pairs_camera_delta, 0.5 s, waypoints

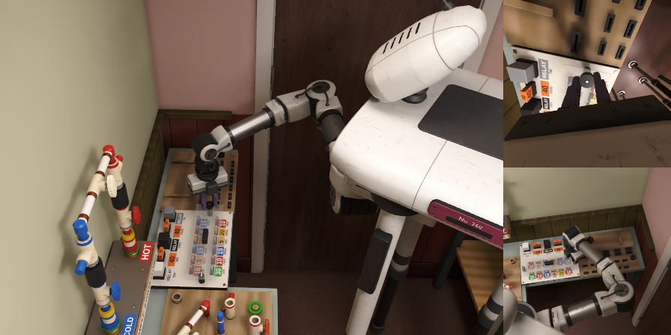R -130 111 1533, -1 75 66, 91 -26 31, 25. Base. Camera 1156, 1 -75 -66

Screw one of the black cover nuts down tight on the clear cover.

position x=+0 y=-1 z=-1 rotation rx=-0.9 ry=+46.7 rz=+41.1 grip=-25 | base forward=+0 left=+0 turn_left=+0.0
